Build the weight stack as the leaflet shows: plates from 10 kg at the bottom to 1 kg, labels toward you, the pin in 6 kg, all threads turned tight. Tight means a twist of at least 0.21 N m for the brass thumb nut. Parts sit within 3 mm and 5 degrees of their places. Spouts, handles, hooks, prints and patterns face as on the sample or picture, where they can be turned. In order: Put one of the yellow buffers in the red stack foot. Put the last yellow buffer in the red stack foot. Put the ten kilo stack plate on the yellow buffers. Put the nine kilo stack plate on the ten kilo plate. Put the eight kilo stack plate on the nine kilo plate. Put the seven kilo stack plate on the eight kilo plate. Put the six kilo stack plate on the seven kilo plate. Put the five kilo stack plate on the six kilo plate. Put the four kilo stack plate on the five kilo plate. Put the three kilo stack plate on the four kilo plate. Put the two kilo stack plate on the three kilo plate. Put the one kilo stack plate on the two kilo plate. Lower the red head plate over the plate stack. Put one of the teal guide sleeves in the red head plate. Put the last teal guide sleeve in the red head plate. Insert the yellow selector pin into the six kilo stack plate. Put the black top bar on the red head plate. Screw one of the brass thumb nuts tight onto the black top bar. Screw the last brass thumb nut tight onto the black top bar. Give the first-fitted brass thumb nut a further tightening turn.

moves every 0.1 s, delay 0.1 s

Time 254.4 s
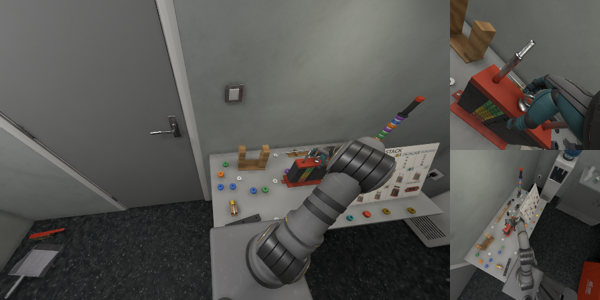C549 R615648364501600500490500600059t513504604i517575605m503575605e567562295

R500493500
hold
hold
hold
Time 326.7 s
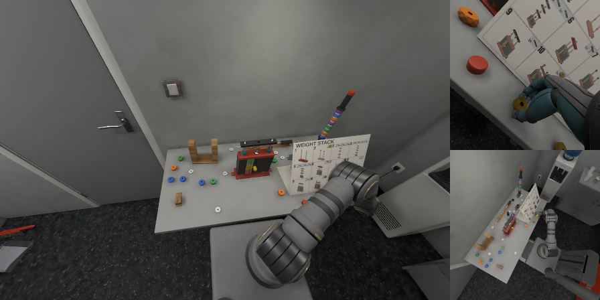C549 R632693332500600500488500599024t513519605i518557606m504555606e585589301

Rt501511497m500499498
R500499501m500497499
R500497501i499494499
R500494501
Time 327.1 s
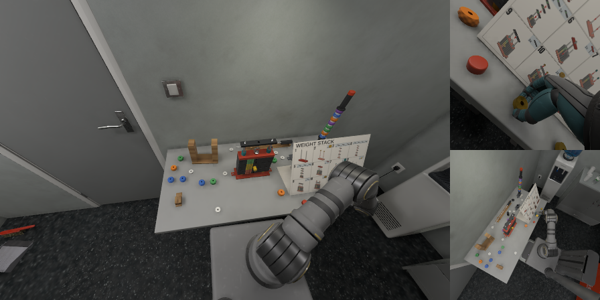C549 R632693332500600500488500599023t513522604i518557605m503556605e585589301

R499483501t500509498
R496471502m500496499
R482462505
R468458510t500511497i500492498e470459502
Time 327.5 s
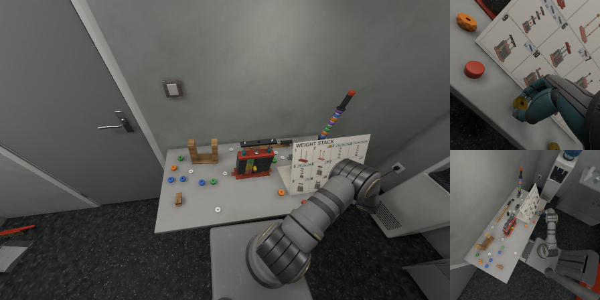C549 R631686332500600500488500599022t513522604i518557605m503556605e581581301

R457457514t501512497m500496498e463456501
R453457516
R451458517
R451458517500499501500
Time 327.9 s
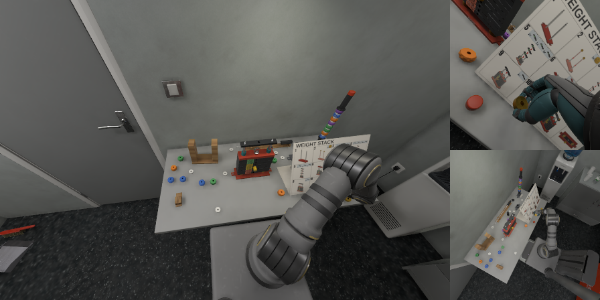C549 R618672336500600500489500599022t513522604i518557605m503555605e571569301

R451459517
R452458517
R452458518
R452458518
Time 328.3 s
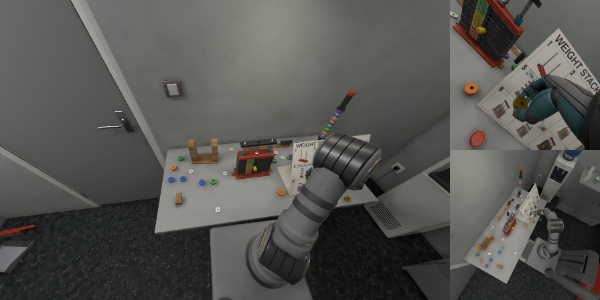C549 R599655344500600500488500599022t513522604i518557605m503555605e552553292

R453458518
R453458518
R453458519
R453458519
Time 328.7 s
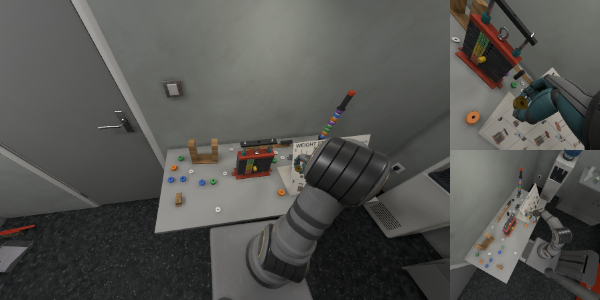C549 R584642349500600500488500599022t513522604i518557605m503555605e544548282

R452460520500501500500
R451463521
R448468523
R446473525
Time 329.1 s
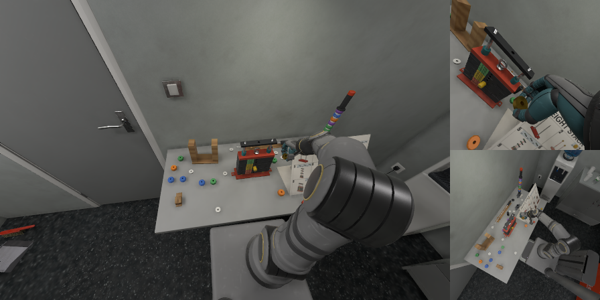C549 R564626358501600500488500599022t513522604i518557605m503555605e538545269

R444479526
R442484527
R442490528
R443495528
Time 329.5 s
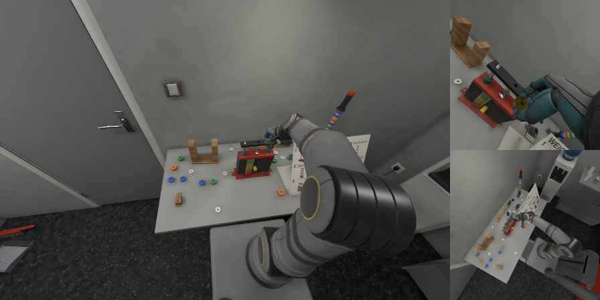C549 R546619366501600500488500599022t513522604i518557605m503555605e536545269

R451500524
R461503519
R476505512
R487506507t500511498i499491498m501496499
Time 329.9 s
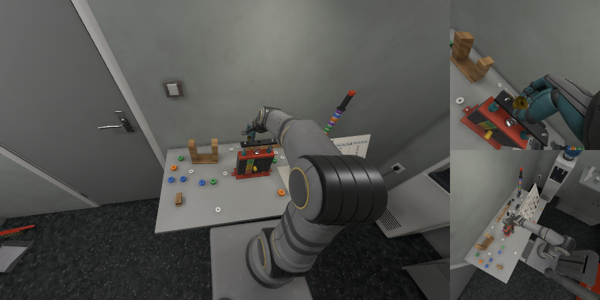C549 R527619376500600499489501599022t513522604i518557605m503555605e534546277

hold
R499502501501499500500
hold
hold
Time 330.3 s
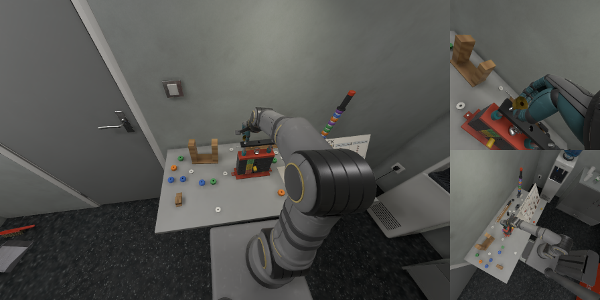C549 R525620377500600500488500599022t512521605i518556605m504555605e534546278

hold
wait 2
R502500500
hold
hold
